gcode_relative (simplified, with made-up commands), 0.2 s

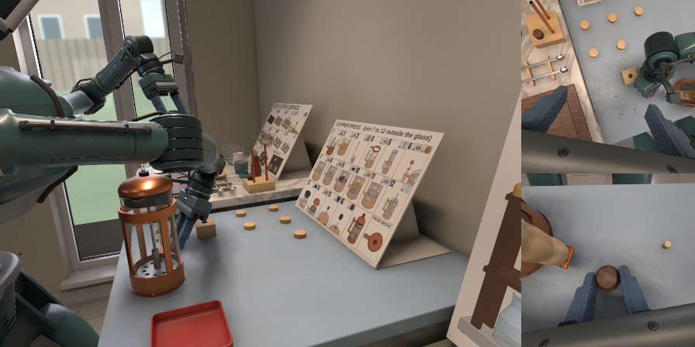R 326 108 20, -49 -14 -86, -27 96 0, 29. L 366 285 310, 36 -21 -91, -49 -87 0, 98. Base. Camera 326 -680 367, 26 93 -24, 96 -29 -6

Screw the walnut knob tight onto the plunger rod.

T1 G91 G1 X5.7 Y-3.7 Z6.9 A0.0 B0.0 C-1.0 S9.7
